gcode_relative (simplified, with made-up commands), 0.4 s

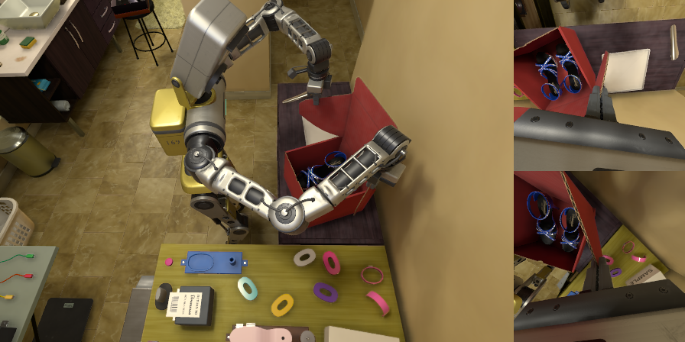R 536 -291 378, 9 2 -100, 75 -66 6, 2. L 435 68 372, 10 2 -100, 36 93 6, 2. Base. Camera 215 -675 1113, -2 53 -85, 100 -6 -5

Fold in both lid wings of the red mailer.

T1 G91 G1 X-15.8 Y30.6 Z3.1 A0.8 B2.3 C-20.1 S0.0
T2 G91 G1 X-1.1 Y-39.5 Z2.9 A-1.7 B1.9 C20.1 S0.0
